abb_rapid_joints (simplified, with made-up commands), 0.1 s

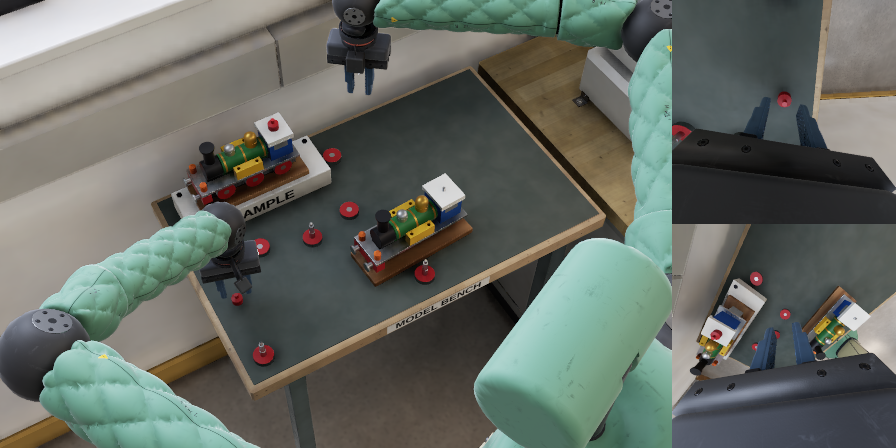R joints 97 55 -97 94 -86 88 92, 835 -387 301, 0 0 -100, -80 -59 0, 23. L joints 97 18 -125 91 96 -57 39, 790 -4 51, 0 0 -100, 51 86 0, 38. Torso joints 803. Base. Camera -73 438 1552, 45 -37 -81, -67 -74 -4
T_ROB_R: MoveAbsJ [97.3,55.2,-97.2,94.1,-86.5,88.1,92.1], v10, fine, tool0;
T_ROB_R: g_MoveTo 23.4;
T_ROB_L: MoveAbsJ [97.1,17.9,-125.1,91.3,96.3,-56.9,39.2], v10, fine, tool0;
T_ROB_L: g_MoveTo 37.8;
Set_torso [803.2];
Set_base [0.0,0.0,0.0];

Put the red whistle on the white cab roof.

T_ROB_L: MoveAbsJ [96.3,17.8,-125.0,90.5,96.3,-56.7,38.6], v40, fine, tool0;
Set_base [-0.1,0.0,0.0];
